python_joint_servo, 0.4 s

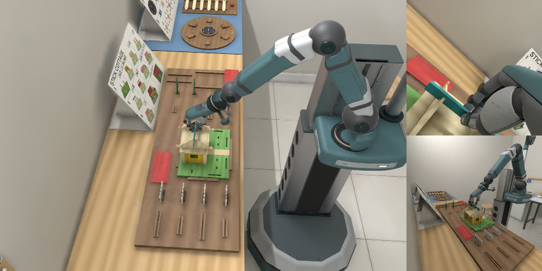R joints 97 26 115 -1 -3, 9 -561 172, -3 -7 -100, -8 -99 7, 1, tips 16 39 124, 22 54 125, 5 55 124. Torso joints 629. Base. Camera 961 -489 1258, -65 -3 -76, -5 100 1
arm.servo_j([1.686, 0.450, 2.000, -0.024, -0.045])
arm.gripper.move(0.001)
arm.move_thumb(0.016, 0.039, 0.124)
arm.move_index(0.022, 0.054, 0.125)
arm.move_middle(0.005, 0.055, 0.124)
torso.move(0.629)
base.move(0.000, 0.000, 0.000)

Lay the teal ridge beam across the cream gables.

arm.servo_j([1.686, 0.451, 2.000, -0.025, -0.045])
arm.gripper.move(0.015)
arm.move_thumb(0.016, 0.031, 0.124)
arm.move_index(0.022, 0.063, 0.125)
arm.move_middle(0.005, 0.063, 0.125)
